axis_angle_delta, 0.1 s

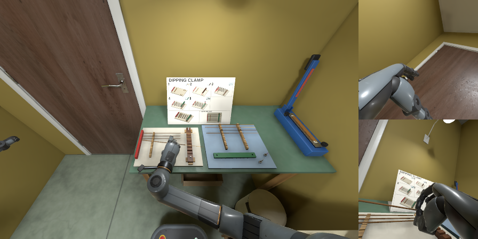R 515 49 89, 78 3 -62, 55 -49 67, 0, tips 17 40 107, 24 53 109, 6 44 69, -13 42 61. L 340 484 393, 99 -10 10, -8 -97 -24, 96, tips 17 13 122, 29 -106 123, 6 -107 125, -18 -107 121. Base. Head 0 46. Camera 156 1 649, 69 0 -73, 0 -100 0

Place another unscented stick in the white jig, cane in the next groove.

right position: 0.0 0.2 -0.1; rotation: 0.89 0.19 0.40 0.2; thumb: 0.0 0.2 0.0; index: 0.0 -0.3 -0.2; middle: 0.0 0.0 0.1; ring: 0.0 0.0 0.1
left position: 0.0 -0.1 0.1; rotation: 0.71 -0.29 -0.64 0.2; index: 0.0 0.0 0.0; middle: 0.0 0.0 0.0; ring: 0.0 0.0 0.0
base: 0.0 0.0 0.0
